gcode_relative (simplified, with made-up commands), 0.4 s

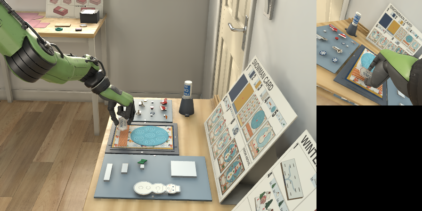R 314 -554 45, -1 -5 -100, 5 -100 5, 15, tips 13 25 124, 15 65 125, 6 45 63, -10 43 56. Base. Camera -744 -752 645, 89 7 -45, 9 -100 2

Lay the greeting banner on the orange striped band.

G91 G1 X-0.9 Y-1.0 Z-5.2 A0.0 B0.0 C0.0 S0.0
M100 (thumb) -1.1 0.1 -0.5
